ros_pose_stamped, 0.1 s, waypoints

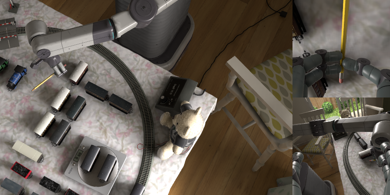R 529 -253 358, 12 94 -32, 95 -20 -23, 126, tips 0 -75 146, 12 74 147, -12 74 147. L 713 -75 25, 6 20 -98, -26 -94 -21, 0, tips 0 11 129, 12 -7 130, -12 -7 130. Camera 1125 483 1336, -35 -14 -92, -50 86 6
right_pose: {position: {x: 0.5294, y: -0.2535, z: 0.3578}, orientation: {x: -0.668, y: -0.459, z: -0.389, w: 0.437}}
right_gripper: {position: 0.1261}
right_thumb: {thumb_x: 0.0000, thumb_y: -0.0749, thumb_z: 0.1456}
right_index: {index_x: 0.0115, index_y: 0.0736, index_z: 0.1467}
right_middle: {middle_x: -0.0115, middle_y: 0.0736, middle_z: 0.1467}
left_pose: {position: {x: 0.7133, y: -0.0748, z: 0.0253}, orientation: {x: -0.985, y: 0.136, z: -0.014, w: 0.105}}
left_gripper: {position: 0.0003}
left_thumb: {thumb_x: 0.0000, thumb_y: 0.0106, thumb_z: 0.1295}
left_index: {index_x: 0.0115, index_y: -0.0067, index_z: 0.1304}
left_middle: {middle_x: -0.0115, middle_y: -0.0068, middle_z: 0.1303}

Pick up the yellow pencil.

right_pose: {position: {x: 0.5297, y: -0.2531, z: 0.3567}, orientation: {x: -0.669, y: -0.460, z: -0.388, w: 0.437}}
left_pose: {position: {x: 0.7018, y: -0.0399, z: 0.0844}, orientation: {x: -0.974, y: 0.174, z: -0.086, w: 0.115}}
left_gripper: {position: 0.0000}
left_thumb: {thumb_x: 0.0000, thumb_y: -0.0009, thumb_z: 0.1221}
left_index: {index_x: 0.0115, index_y: 0.0023, index_z: 0.1254}
left_middle: {middle_x: -0.0115, middle_y: 0.0012, middle_z: 0.1264}
